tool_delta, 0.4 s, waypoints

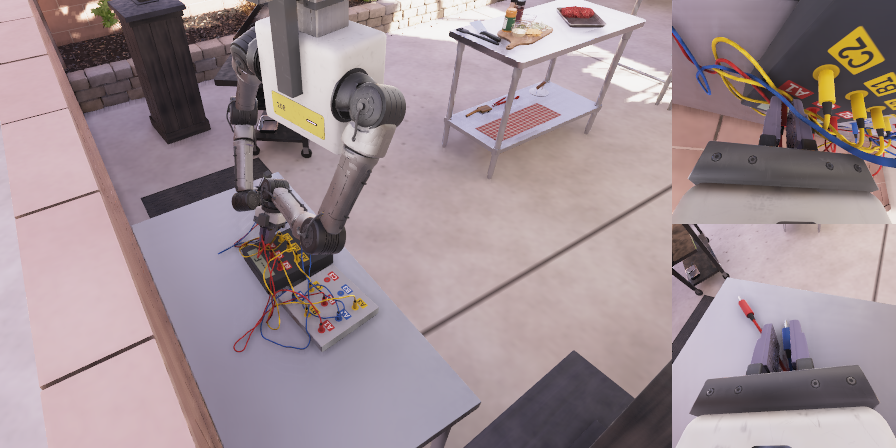R -265 1139 1387, 48 45 76, 84 1 -54, 17. L -254 1081 1085, -23 89 -39, 86 0 -52, 11. Base. Camera 1163, -1 68 73, 100 2 0

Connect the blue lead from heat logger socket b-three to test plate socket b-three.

R498503502499499499483 L500501502500500500489 B500500500
